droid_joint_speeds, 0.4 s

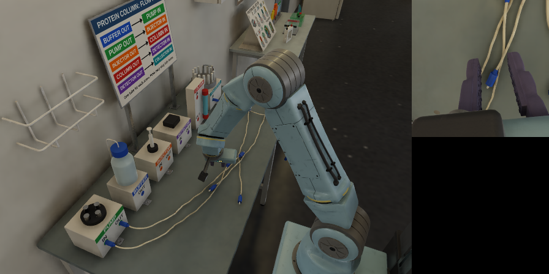R joints 11 28 -9 124 -45 24 88, 468 -194 83, 9 -34 -93, -97 -24 -1, 27. Torso joints 527. Base. Camera 192 491 821, 31 -70 -64, -92 -39 -2

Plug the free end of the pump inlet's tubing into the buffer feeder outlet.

[0.21, 0.20, -0.08, -0.16, 0.12, 0.05, 0.07, 0.63, 0.001, 0.000, 0.000, 0.000]
